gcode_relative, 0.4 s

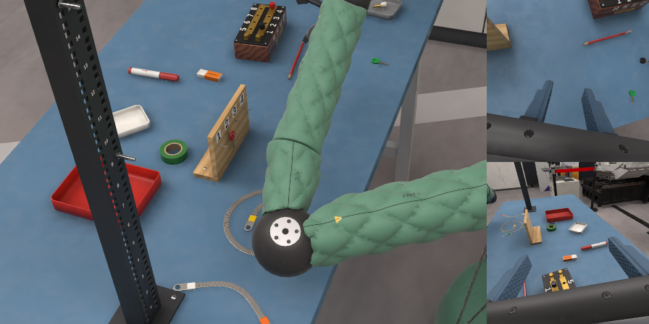R 783 -417 254, 41 88 -24, 91 -37 18, 110. L 596 -85 178, 33 -32 -89, -57 -82 8, 42. Camera 411 1247 1152, 20 -70 -69, -98 -20 -8

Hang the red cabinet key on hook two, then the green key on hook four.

T1 G91 G1 X-0.1 Y-0.3 Z0.0
T2 G91 G1 X-42.4 Y-76.3 Z-34.8 A6.8 B9.4 C-1.8 S42.1
